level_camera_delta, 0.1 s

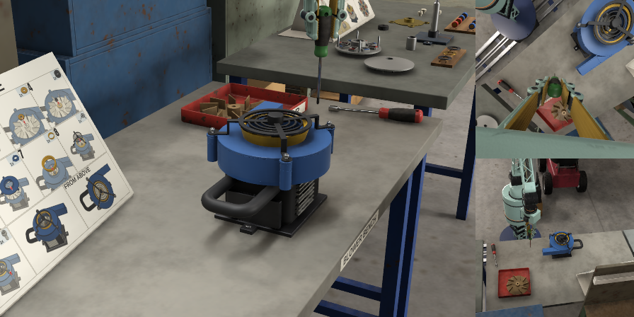R 170 319 1387, -1 100 2, -96 0 -29, 30. Base. Camera 603, 0 40 92, 100 0 0

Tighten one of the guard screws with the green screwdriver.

R499480444497469499470 B500500500
